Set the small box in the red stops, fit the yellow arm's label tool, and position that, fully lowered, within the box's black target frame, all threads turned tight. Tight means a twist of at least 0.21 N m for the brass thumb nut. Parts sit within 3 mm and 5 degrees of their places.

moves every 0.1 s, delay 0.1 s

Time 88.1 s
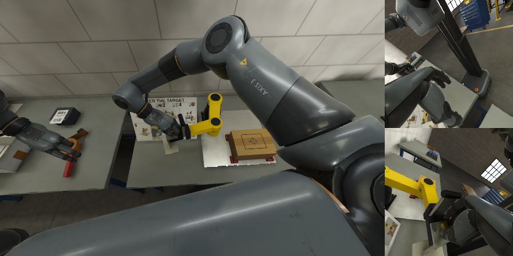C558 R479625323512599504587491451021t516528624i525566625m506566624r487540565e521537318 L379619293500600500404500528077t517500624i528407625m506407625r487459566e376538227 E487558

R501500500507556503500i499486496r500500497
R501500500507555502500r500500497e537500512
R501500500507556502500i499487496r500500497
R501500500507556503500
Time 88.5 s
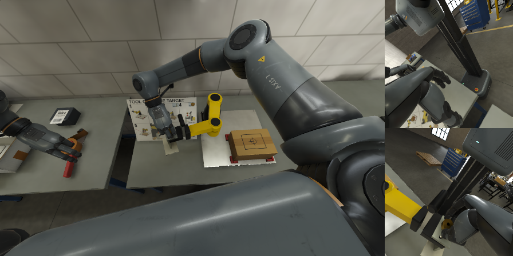C558 R479625323513599504523501403020t516528624i525565625m506565623r487540561e534540323 L378619293500600500404500528077t517500624i528407625m506407625r487459566e375538227 E487558

R500500500507556503500i499489497m500492498r500501497e550486504
R501500501507555503500
R501500501507552503500
R501500500505535502500r500501498
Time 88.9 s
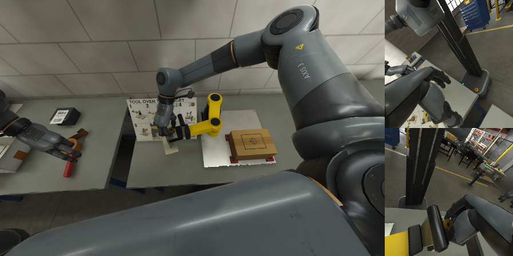C558 R479625323512599503444509417020t516528624i525565624m506565624r487541558e554535325 L378619293500600500404500528077t517500624i528407625m506407625r487459566e375538227 E487558

R501500500502514501500
Rt504521493i499490497m500493497r500501499
Rt504516495i499493498m500495498
Rt504519494i499491498m500494498r500501500
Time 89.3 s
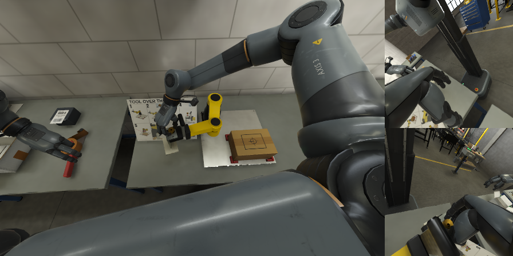C558 R479625323512599502428510432020t516528624i525565624m506565624r486542556e562532324 L379619293500600500404500528077t517500624i528407625m506407625r487459566e375538227 E487558

Rt504521493i499490497m500493498
Rt504523492i499489497m500492498
R502501500
Rt503521493i499490497m500493498
Rt504523492i499489497m500492497
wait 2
R501501501501499499500t502514496i499493498m500495498
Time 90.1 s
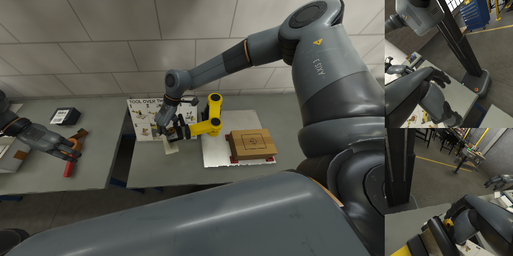C558 R479625323511599503428510431020t517528623i525565624m506565624r486543556e563532324 L379619293500600500404500528077t517500624i528407625m506407625r487459566e376538227 E487558

R501501501501497499500t500502500i500499500m500499500
R501501501500492499500t500499500i500501500m500501500
R501501501499484499500t500499500i500501500m500501500
R501501501496468499500t500498500i500501500m500502500
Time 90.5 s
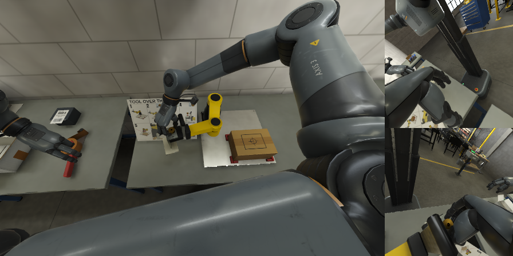C558 R479625324512599503434510425024t517527624i525567625m506567624r486543556e561533325 L379619293500600500404500528077t517500624i528407625m506407625r487459566e375538227 E487558

R500500501494453498500t500497500i500502500m500502500
R499500500494446497500
R498500499494444497500i500501500m500501500
R498499499494444497500
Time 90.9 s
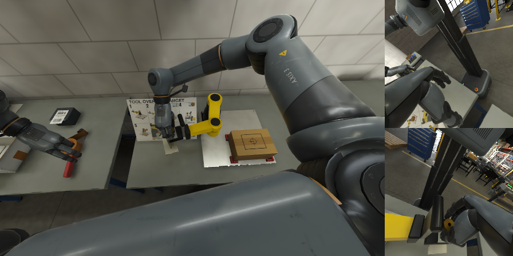C558 R479626323511599503497504400029t517524624i525569625m506570624r486543556e547539325 L379619293500600500404500528077t517500624i528407625m506407625r487459566e375538227 E487558

R499499499494444497500m500499500r500499502e452500488
R500499499494444497500r500499505
R499499499494444497500r500499505
R499500499494445497500r500499505
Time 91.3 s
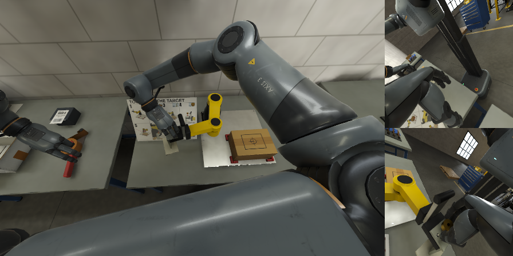C558 R479626323511599503572494431029t517524624i526569625m506569624r487542560e528540321 L379619293500600500404500528077t517500624i528407625m506407625r487459566e375538227 E487558

R500500499495450498500m500501501r500499505
R500499499497469498500r500499504
Rr500499503
hold
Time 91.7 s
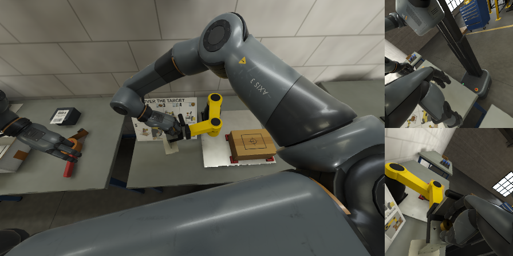C558 R479625323512599503598488481029t517524624i526569625m506570625r487541565e520535317 L379619293500600500404500528077t517500624i528407625m506407625r487459566e376538227 E487558

hold
hold
R500500500
hold
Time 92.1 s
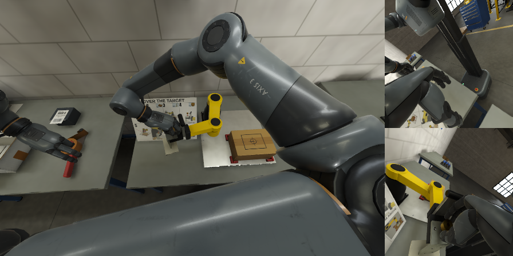C558 R479625323512599503598488481029t517524624i526569625m506570625r487540566e519535317 L379619293500600500404500528077t517500624i528407625m506407625r487459566e375538227 E487558

R499500499
hold
R500500500
hold
hold
